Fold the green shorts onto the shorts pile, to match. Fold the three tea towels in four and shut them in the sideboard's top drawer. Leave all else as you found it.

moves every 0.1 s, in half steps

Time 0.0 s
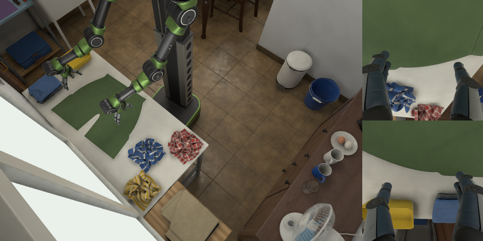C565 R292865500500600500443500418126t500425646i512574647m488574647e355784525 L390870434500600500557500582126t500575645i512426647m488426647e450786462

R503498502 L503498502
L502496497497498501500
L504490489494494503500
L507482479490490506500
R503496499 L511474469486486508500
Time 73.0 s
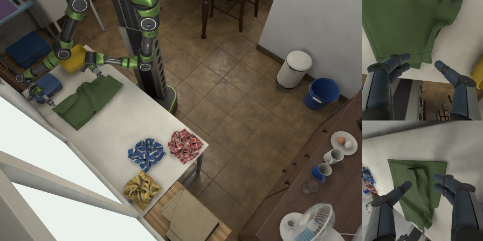C565 R256877460546582465435558550044t500469646i512530647m488531647e291813526 L330868517500600500423500563049t500534645i512467646m488467646e427831513

hold
hold
hold
L502504508498498499500
L500510516495496497500
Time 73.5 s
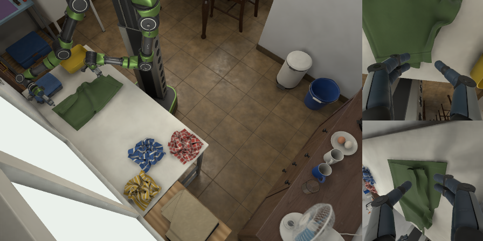C565 R256877460546582465435558550044t500469646i512530647m488531647e291813526 L330868518500600500422500563049t500534645i512467646m488467646e428831513

L497518526494492494500i500501500m500501500
L495524532492490491500i500501500m500500501
L494532534490486490500t500496500i500503500m500503500
L494536534488486489500t500498500i500501500m500502500
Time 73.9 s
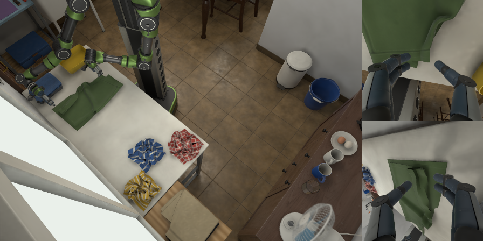C565 R256877460546582465435558550044t500469646i512530647m488531647e291813526 L329872522505600496419506559048t500533645i512468646m488468647e426830514

L497542529487484486500t500496500i500503500m500503500
L500544523487484486500t500501500i500500501m500501500
L501546514t500501500i500500501
L504548509i500499500m500499500
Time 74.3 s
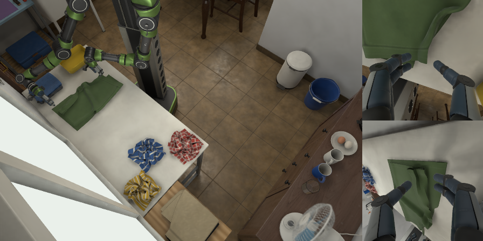C565 R256877460546582465435558550044t500469646i512530647m488531647e291813526 L329879526513599490415517551045t500532645i512469647m488470647e422829516

L505548503
L506544501
L506536501
L506528501
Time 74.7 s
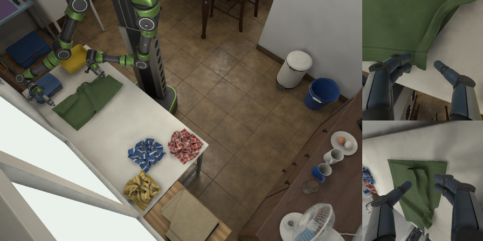C565 R256877460546582465435557550044t500469646i512530647m488531647e291813526 L329887526514599490415517550046t500532645i512469647m488469647e423830516

hold
L503508502
hold
hold
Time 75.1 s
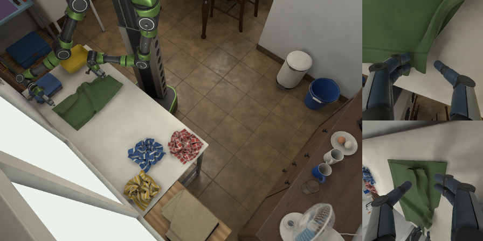C565 R256877460546582465435558550044t500469646i512530647m488531647e291813526 L329889527514599490415517550046t500532645i512469647m488469647e423830516

hold
Lt500496500i500504500m500504500
Li500505500m500505500
Lt500496500i500505500m500505500
Lt500496500i500505500m500505500
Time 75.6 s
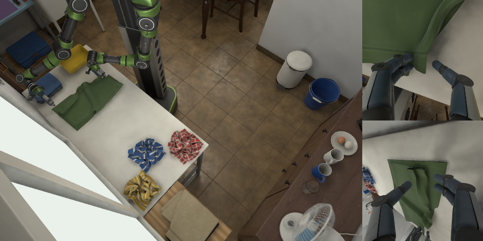C565 R256877460546582465435558550044t500469646i512530647m488531647e291813526 L329889527514599490415517550037t500528645i512473647m488474647e423830516

Lt500496500i500505500m500505500
Lt500496500i500505500m500505500
Lt500496500i500505500m500505500
Lt500496500i500505500m500505500
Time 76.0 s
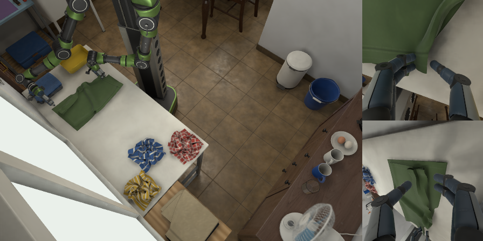C565 R256877460546582465435558550044t500469646i512530647m488531647e291813526 L329889527514599490415517550027t500523645i512479647m488479647e423830516

Lt500496500i500505500m500505500
Lt500496500i500505500m500505500
Lt500496500i500505500m500505500
Lt500496500i500505500m500505500
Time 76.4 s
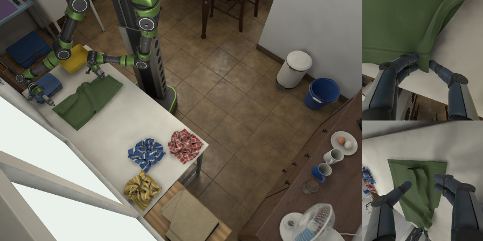C565 R256877460546582465435558550044t500469646i512530647m488531647e291813526 L329889527514599490415517550017t500519645i512485647m488485647e423830516

Lt500496500i500505500m500505500
Lt500496500i500505500m500505500
Lt500496500i500505500m500505500
Lt500496501i500505500m500506500
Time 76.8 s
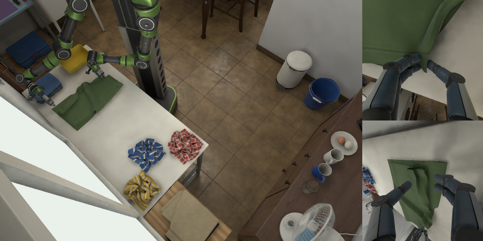C565 R256877460546582465435558550044t500469646i512530647m488531647e291813526 L329889527514599490415517550007t500514645i512490647m488490647e423830516

Lt500496501i500506500m500506500
Lt500495500i500506500m500506500
Lt500494500i500506500m500506500
Lt500494499i500506499m500506499
Lt500493499
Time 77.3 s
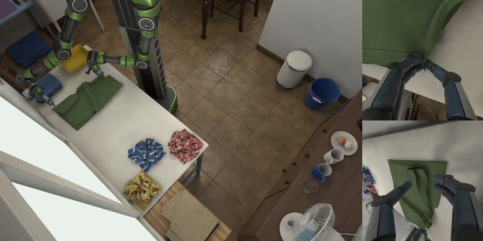C565 R256877460546582465435558550044t500469646i512530647m488531647e291813526 L329889527514599490415517550000t500510647i512495648m488495648e423830516

Lt500491497i500508497m500508497
Lt500482491i500515493m500515493
Lt500473484i500523488m500523488
Lt500472482i500524486m500524486
Lt500473483i500523487m500523487
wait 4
R507496500502500504500 L508492498
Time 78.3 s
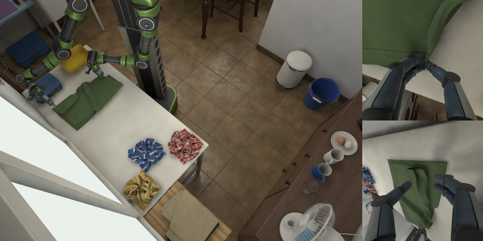C565 R256877460546582465435557550044t500469646i512530647m488531647e291813526 L329889527514599490415517550000t500508646i512496647m488497647e423830516

R511494497503500506500m500499500 L514486496501500503500
R517492494507500511500 L521476491502502504500
R521490491508500514500t500501500i500499500 L529470489502502504500
R525490489512500516500 L534464485502502504500
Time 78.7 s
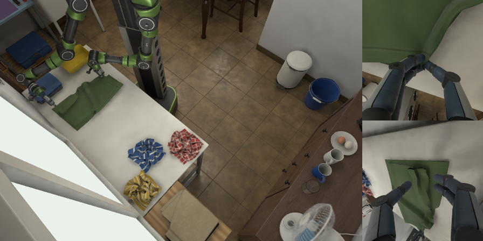C565 R258876459541586469432551552043t500469646i512530647m488530647e296816526 L333885525512599491415515551000t500508646i512496647m488497647e427831516

R527490485512500519500t500502499m500498499 L538460485504504505500
R529492486514498520500t500501500m500499500 L539460483504504505500
R529492486514498520500t500501500i500499500m500499500 L539460483504504505500
R526494487514498520500m500499500 L538464482504504505500
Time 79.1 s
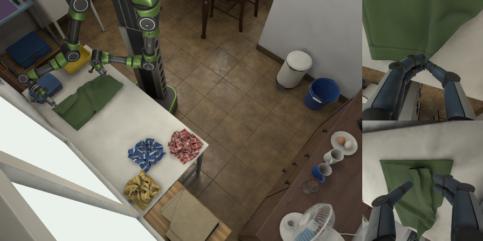C565 R262875457531592476426539555041t500471646i512529647m488529647e303820527 L339879522509599493416511553000t500508646i512496647m488497647e434832515

R526496487514500520500 L537466484504504505500
R526496487515500522500 L536470486504504505500
R528498488515500522500 L534472485
R527498485517500523500 L534474485502502504500
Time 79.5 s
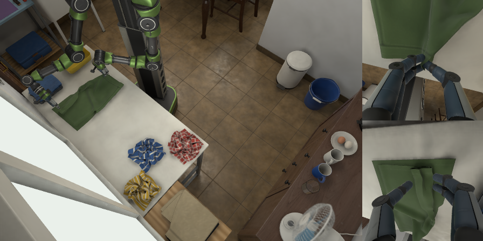C565 R266875455519597485422524558040t500471646i512529647m488528647e309822526 L344874520506600495417507555000t500508646i512496647m488497647e440833514

R526500487518500522500 L532476484502502504500
R526500487517500523500 L532476484
R526502487517500523500 L531476486503502502500
R526504487517500523500 L531478486503502502500
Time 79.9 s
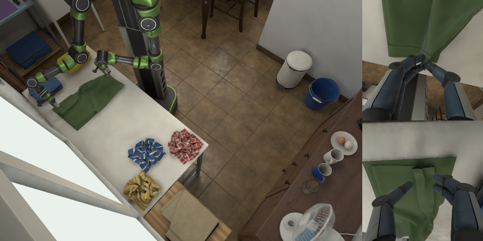C565 R269876453506600495420508559040t500471646i512529647m488528647e314824526 L349870517504600497417505556000t500508646i512496647m488497647e445833514

R523504488518500522500 L530478487502502504500
R523506488517500523500 L530482487502502504500
R525508489517500523500 L529482486502502504500
R525508489518500522500 L526486487502502504500
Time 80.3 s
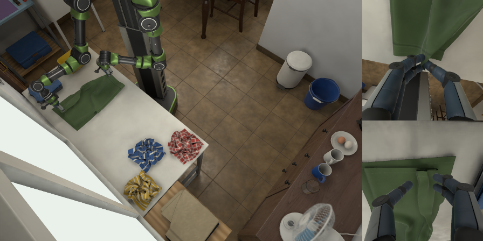C565 R273877451493600505420491559040t500471646i512529647m488528647e318825524 L354867514502600499418502557000t500508646i512496648m488497647e450833515

R521508491516500521500 L525488489502502504500
R516506493512500516500 L519490490
R512506495509500512500 L515494495
R508502498505500507500 L508496498
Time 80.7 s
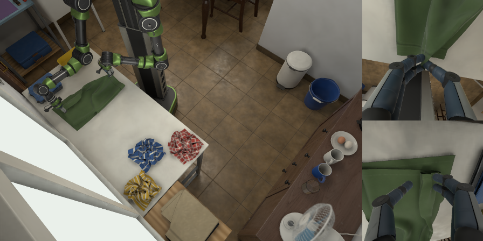C565 R275879450484598512421480558040t500471646i512529647m488528647e321825523 L357865513500600499418501558000t500508646i512496647m488497647e453833515

hold
hold
R502498501 L502498501502500501500
hold
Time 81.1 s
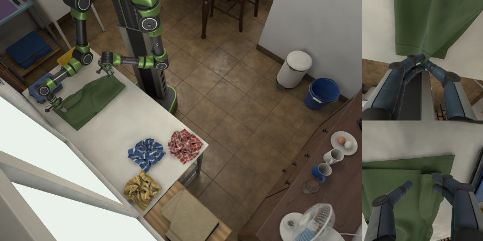C565 R275879450483598512421479558040t500471646i512529647m488528647e322825523 L357865513500600500418500557000t500508646i512496647m488497647e453833515

hold
hold
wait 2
R501500505
R503502511502500501500
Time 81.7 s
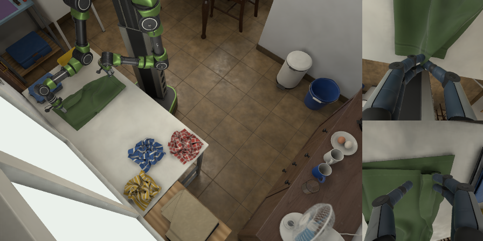C565 R275879450483598512421479558040t500471646i512529647m488528647e322825523 L357865513500600500418500557000t500508646i512496648m488497647e453833515

R504506516
R504508521502500504500
R503512523502500504500
R503516523504500505500
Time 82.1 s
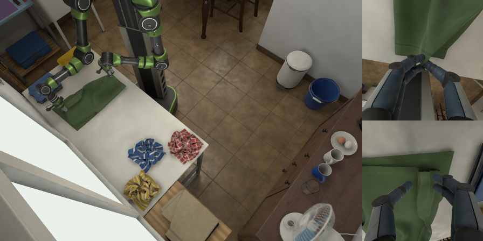C565 R275881453481597514422477558040t500471646i512529647m488528647e323826525 L357865513500600500418500557000t500508646i512496648m488497647e453833515

R501520519504500505500
R499522513
R497526510
R498528508
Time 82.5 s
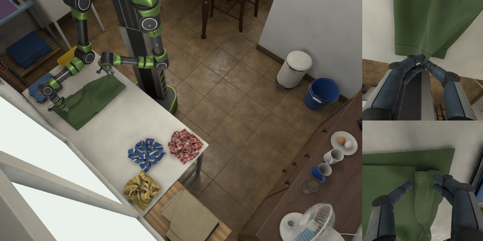C565 R275885455480597516422474557040t500471646i512529647m488528647e324827526 L357865513500600500418500557000t500508646i512496648m488497647e453833515

R496526507
R496520507
R491512508
R486504513
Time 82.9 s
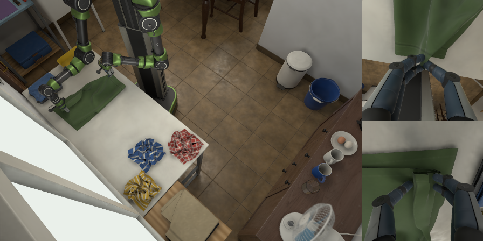C565 R273889456480597516422474557041t500471646i512529647m488528647e324827526 L357865513500600500418500557000t500508646i512496648m488497647e453833515

R479500516
R475498520
R475498520
R477498519t500501500i500499500
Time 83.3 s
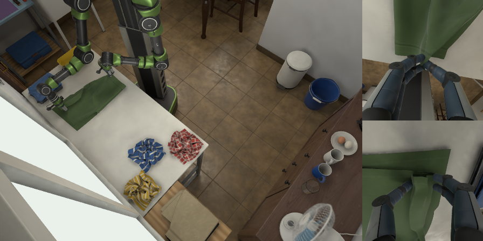C565 R269889459480597515422475557041t500471646i512529647m488528647e322827527 L357865513500600500418500557000t500508646i512496648m488497647e453833515

R482492515t500505499i500496499m500497499
R487488511t500508498i500494499m500494499
R492484507t500502500i500498500m500499500
R494484506t500498501m500500501
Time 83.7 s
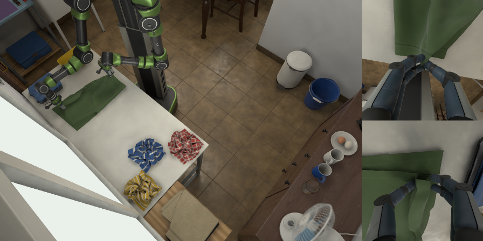C565 R267887461480597515422475557032t500476645i512525646m488525646e321827527 L357865513500600500418500557000t500508646i512496647m488497647e453833515

hold
Rt500498500i500501500
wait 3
Rm500499500
R504498500t500505499i500496499m500496499
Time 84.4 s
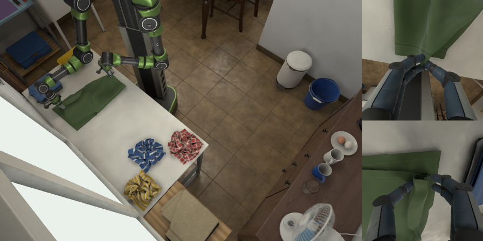C565 R266886461480597516422474557036t500473645i512526647m488526647e321827527 L357865513500600500418500557000t500508646i512496647m488497647e453833515

Rt500503500i500497500m500496500
R505498499498500499500t500504499i500496499m500496499
Rt500512497i500491498m500490498
Rt500504500i500496500m500495500
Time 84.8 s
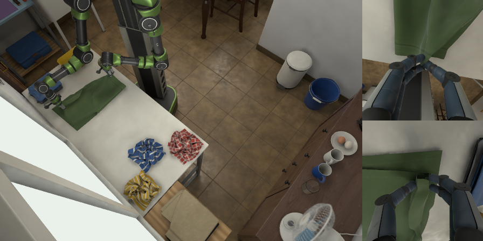C565 R267886461480597515422475558020t500481644i512519645m488518646e321827527 L357865513500600500418500557000t500508646i512496647m488497647e453833515

R504500500498500499500t500502501
Rt500500502i500498501m500498501
R505500499499500497500t500502501i500497501
R505498499499500497500t500504500m500496500
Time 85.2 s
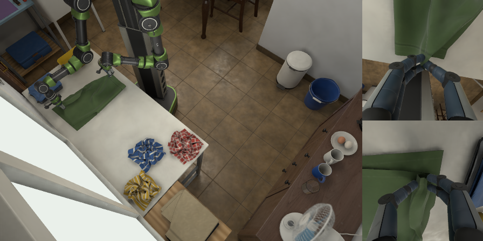C565 R267886460481597514422476558017t500483645i512517646m488516646e321827527 L357865513500600500418500557000t500508646i512496647m488497647e453833515

Rt500504500i500496500m500496500
R504498500498500499500t500507497i500495498m500495498
R504500500498500499500t500516493i500487495m500488495
R504500500t500523488i500481492m500481492
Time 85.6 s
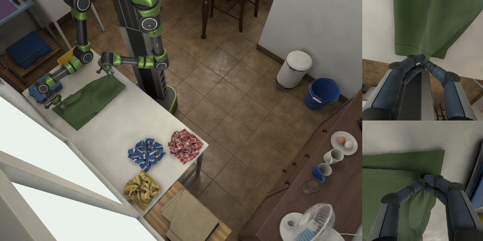C565 R267887460482597514422477558000t500493642i512509644m488509644e321827527 L357865513500600500418500557000t500508646i512496647m488497647e453833515

R505500499498500499500m500484493
R505498499498500499500t500516491
Rt500516491i500487494m500485493
R502498501498500499500
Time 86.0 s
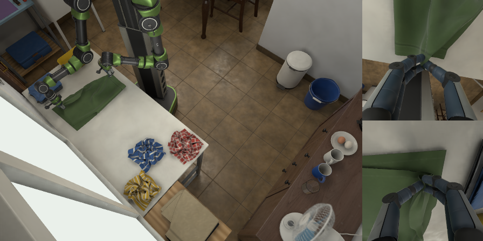C565 R268887460483598513422478558000t500494641i512507644m488508644e321827527 L357865513500600500418500557000t500508646i512496647m488497647e453833515

hold
hold
hold
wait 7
R504492500498500499500 L504498500
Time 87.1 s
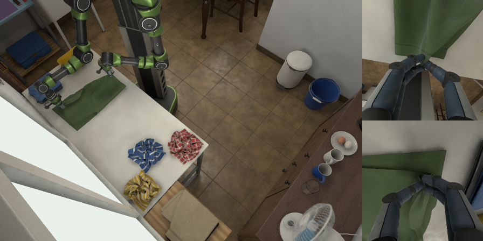C565 R268887460483598513421479558000t500494641i512507644m488508644e321827528 L357865513500600500418500557000t500508646i512496647m488497647e453833515

R505482499498500496500 L507496500
R506472497495500493500 L513494498500502500500
R506462494493500489500 L515492497
R507456492489500487500 L516490496500504500500
